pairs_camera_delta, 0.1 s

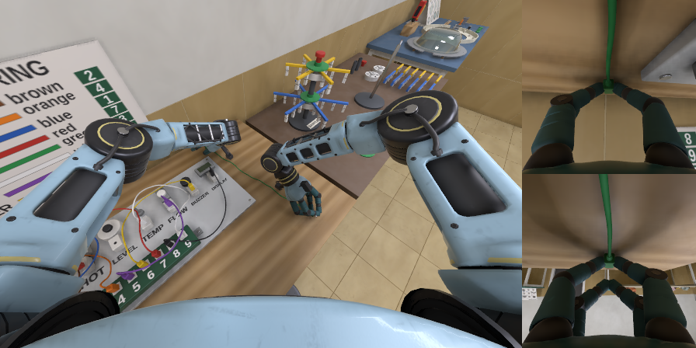R 170 120 567, 59 75 30, 60 -65 47, 7, tips 19 -11 130, 19 12 130, -19 5 130, -19 -5 130. L -232 -124 742, -59 4 81, -60 65 -47, 8, tips 19 11 130, 19 -13 130, -19 -52 132, -19 56 132. Base. Camera 558, 0 -58 -81

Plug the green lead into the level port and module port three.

R: position x=+0 y=-6 z=-8 grip=-7 thumb thumb_x=+0 thumb_y=+21 thumb_z=-11 index index_x=+0 index_y=-35 index_z=-23 middle middle_x=+0 middle_y=-30 middle_z=-23 ring ring_x=+0 ring_y=+31 ring_z=-23 | L: position x=-1 y=-5 z=-8 rotation rx=+0.0 ry=+0.0 rz=+0.0 grip=-8 thumb thumb_x=+0 thumb_y=-16 thumb_z=-7 index index_x=+0 index_y=+28 index_z=-16 middle middle_x=+0 middle_y=-2 middle_z=+0 ring ring_x=+0 ring_y=+3 ring_z=-1 | base forward=+0 left=+0 turn_left=+0.0
